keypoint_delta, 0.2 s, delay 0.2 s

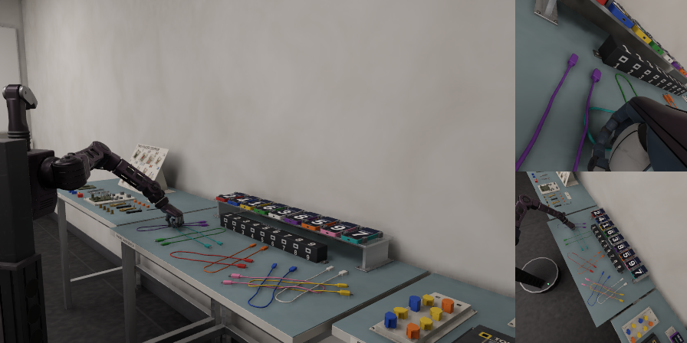R -353 563 1810, 0 100 0, 100 0 -4, 0, tips 15 32 91, 16 43 92, 5 37 60, -8 34 54, -18 33 49. Base. Camera 569, 0 17 99, 100 -1 0

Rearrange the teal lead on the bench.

R514432486t502516490i504485489m500500495r500500497l501500497 B500500500
